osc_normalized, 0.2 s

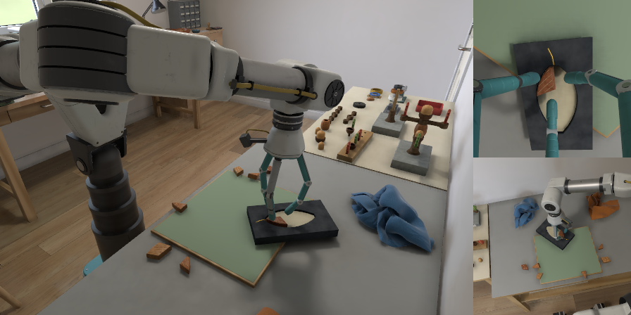R 538 61 61, 0 -9 -100, -9 99 -9, 37, tips 0 -25 200, 21 12 200, -22 12 200. Camera 754 -455 515, -46 73 -50, 85 53 0

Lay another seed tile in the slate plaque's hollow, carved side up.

[-0.217, 0.170, 0.022, 0.010, 0.015, 0.263, 0.58, 0.000, 0.000, 0.000, 0.000, 0.000, 0.000, 0.000, 0.000, 0.000]
